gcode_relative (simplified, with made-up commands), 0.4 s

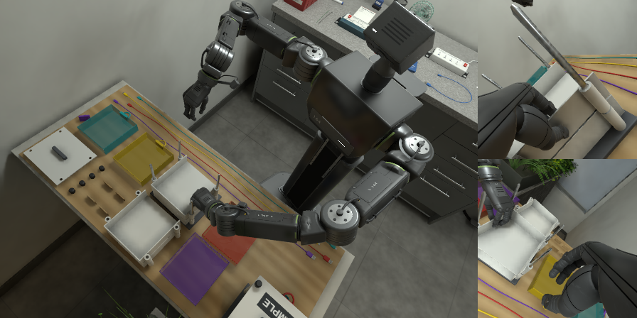R 461 -300 256, 0 -1 -100, 98 18 0, 22, tips 13 22 104, 20 56 105, 5 56 105, -8 34 56, -18 33 50. L 571 -89 88, 0 -24 -97, -4 97 -24, 0, tips 13 -33 104, 18 -43 106, 2 -41 104, -11 -40 102, -23 -39 92. Base. Camera 796 209 1010, -40 -34 -85, -79 59 14

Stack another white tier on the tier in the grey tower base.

T1 G91 G1 X0.0 Y0.0 Z0.0 A0.0 B0.0 C0.0 S21.4
T2 G91 G1 X-0.2 Y-0.3 Z-2.0 A0.3 B0.2 C0.1 S0.1
T2 M100 (thumb) -2.5 14.5 11.2
T2 M100 (index) 1.3 -11.6 8.9
T2 M100 (middle) -0.7 -4.3 3.1
